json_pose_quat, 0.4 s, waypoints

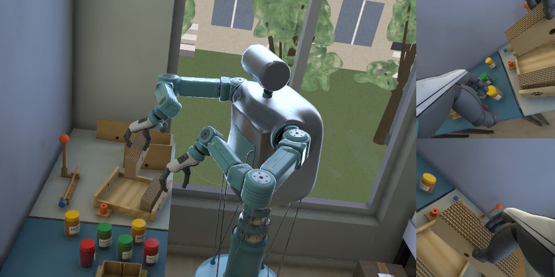R 535 -113 1017, -3 -9 -100, 88 -47 1, 39, tips 16 18 124, 21 72 125, 4 72 125. L 460 138 993, 0 0 -100, -100 0 0, 55, tips 15 -12 124, 21 -82 125, 4 -82 125. Base. Camera 993 1443 1941, -39 -80 -46, -92 36 14
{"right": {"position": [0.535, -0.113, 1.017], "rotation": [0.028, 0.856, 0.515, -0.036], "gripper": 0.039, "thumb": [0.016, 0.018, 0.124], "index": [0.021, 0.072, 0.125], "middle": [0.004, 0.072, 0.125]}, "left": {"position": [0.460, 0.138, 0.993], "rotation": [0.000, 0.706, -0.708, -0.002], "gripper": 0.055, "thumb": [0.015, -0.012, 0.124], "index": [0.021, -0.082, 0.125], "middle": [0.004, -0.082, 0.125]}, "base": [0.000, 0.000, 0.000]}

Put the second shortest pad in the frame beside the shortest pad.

{"right": {"position": [0.518, -0.075, 0.966], "rotation": [0.027, 0.880, 0.473, -0.043], "gripper": 0.024, "thumb": [0.015, 0.028, 0.123], "index": [0.021, 0.066, 0.124], "middle": [0.004, 0.068, 0.124]}, "left": {"rotation": [0.001, 0.706, -0.708, -0.001]}}
